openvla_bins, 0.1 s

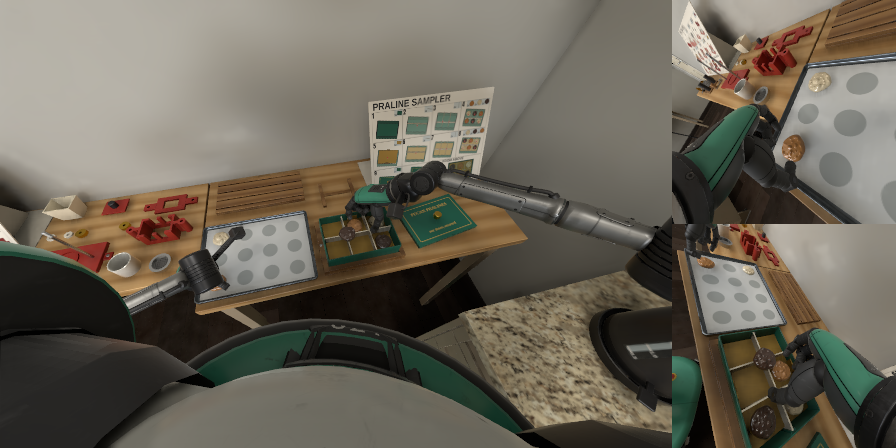R 69 -5 609, -9 65 76, -83 -47 31, 37, tips 15 11 125, 15 82 125, 6 44 74, -10 40 66, -21 39 59. L -326 145 596, 0 57 82, 89 38 -26, 34, tips 15 -13 111, 15 -81 111, 6 -43 74, -10 -40 65, -22 -39 59. Base. Head 8 56. Camera 611, 0 -56 -83

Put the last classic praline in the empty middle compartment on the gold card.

124 130 130 128 128 128 99 128 128 128 128 128 128 128 128 128 128 128 128 128 128 128 128 130 131 128 128 128 91 128 128 128 128 128 128 128 128 128 128 128 128 128 128 128 128 128 128 128 128
